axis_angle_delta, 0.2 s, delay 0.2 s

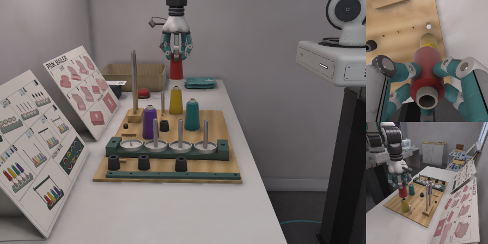R 575 -276 247, 1 0 -100, -94 -35 -1, 39, tips 0 -27 146, 25 -8 146, 16 22 146, -17 23 146, -26 -8 146. Base. Camera 562 1058 471, -1 -94 -35, -100 1 1

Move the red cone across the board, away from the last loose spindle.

position: -7.2 0.6 -3.1; rotation: 0.30 0.95 -0.05 0.4; gripper: 2.4; thumb: 0.0 1.3 -0.6; index: -1.7 0.6 -0.8; middle: -1.2 -1.4 -0.8; ring: 1.2 -1.5 -0.8; little: 1.8 0.6 -0.9
base: 0.0 0.0 0.0
